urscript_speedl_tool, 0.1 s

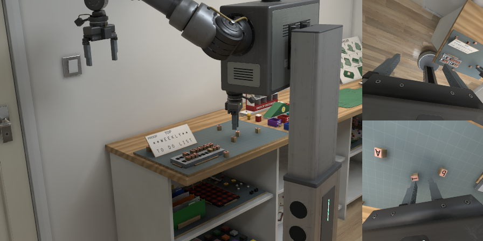R 222 680 2081, 0 100 0, -31 0 -95, 30. L -294 278 1674, 0 100 0, 63 0 78, 110. Base. Camera 750, -1 30 96, 100 4 0

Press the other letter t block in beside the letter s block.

speedl(in_tool([0.013, -0.044, 0.012, -0.03, -0.01, 0.15]), a=5) # right
rq_move(186) # right
speedl(in_tool([0.000, 0.000, 0.000, 0.00, 0.00, 0.00]), a=5) # left
rq_move(0) # left
set_base([0.000, 0.000, 0.00])
